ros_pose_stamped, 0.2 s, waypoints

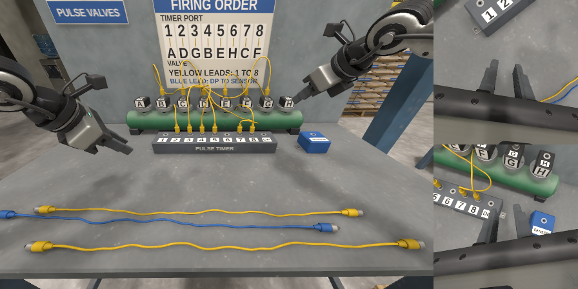R 573 -242 207, 69 20 -69, 45 -87 21, 26. L 457 237 116, 51 -28 -81, -71 -66 -22, 26. Base. Head 0 32. Camera 129 0 327, 84 0 -54, 0 -100 0
right_pose: {position: {x: 0.5733, y: -0.2417, z: 0.2070}, orientation: {x: 0.883, y: 0.259, z: 0.391, w: 0.004}}
right_gripper: {position: 0.0262}
left_pose: {position: {x: 0.4571, y: 0.2365, z: 0.1162}, orientation: {x: 0.859, y: -0.410, z: 0.307, w: 0.016}}
left_gripper: {position: 0.0262}
base: {forward: 0.0000, left: 0.0000, turn_left: 0.000}
head: {pan: 0.001, tilt: 0.565}

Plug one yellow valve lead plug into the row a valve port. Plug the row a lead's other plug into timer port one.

right_pose: {position: {x: 0.5492, y: -0.2465, z: 0.1989}, orientation: {x: 0.887, y: 0.306, z: 0.345, w: 0.018}}
left_pose: {position: {x: 0.4411, y: 0.2577, z: 0.1140}, orientation: {x: 0.853, y: -0.460, z: 0.247, w: -0.008}}
base: {forward: 0.0001, left: 0.0000, turn_left: 0.000}
